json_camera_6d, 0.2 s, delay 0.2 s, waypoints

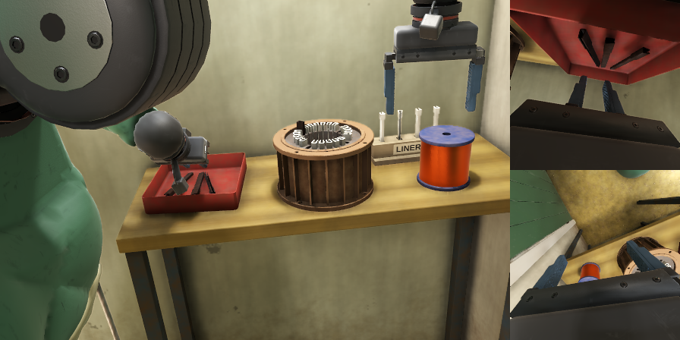R 277 -104 729, 10 90 42, -98 2 19, 110. L -135 -17 1036, 19 22 95, -98 2 20, 30. Base. Camera 492, -10 -90 -42
{"right": {"position": [0.277, -0.104, 0.729], "rotation": [-0.168, 0.428, -0.888, -0.981, 0.017, 0.193], "gripper": 0.110}, "left": {"position": [-0.135, -0.017, 1.036], "rotation": [-0.030, 0.974, -0.223, -0.980, 0.015, 0.196], "gripper": 0.030}, "base": [0.000, 0.000, 0.000]}

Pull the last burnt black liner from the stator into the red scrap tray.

{"right": {"position": [0.277, -0.105, 0.729], "rotation": [-0.167, 0.429, -0.888, -0.981, 0.018, 0.193], "gripper": 0.110}, "left": {"position": [-0.128, -0.045, 1.023], "rotation": [-0.030, 0.974, -0.223, -0.980, 0.015, 0.196], "gripper": 0.030}, "base": [0.000, 0.000, 0.000]}
